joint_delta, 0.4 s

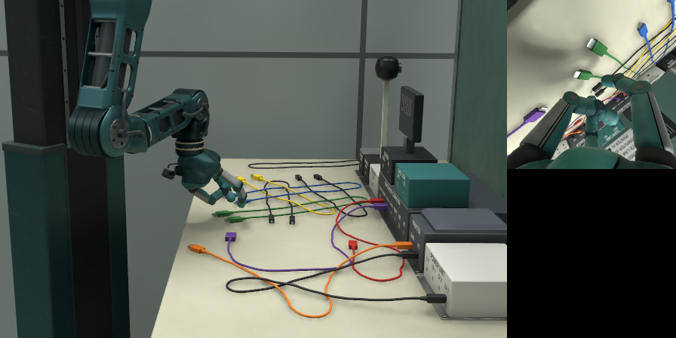R joints -90 -25 126 0 -101 30, 127 232 43, 32 56 -76, 37 67 64, 38, tips 0 29 106, 23 13 152, -23 13 152. Torso joints 791. Base. Camera 953 -1044 480, -50 83 -23, 86 52 1

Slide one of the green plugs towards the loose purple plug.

R505501486506515505501t500500499i500500500m500500500 B500500500
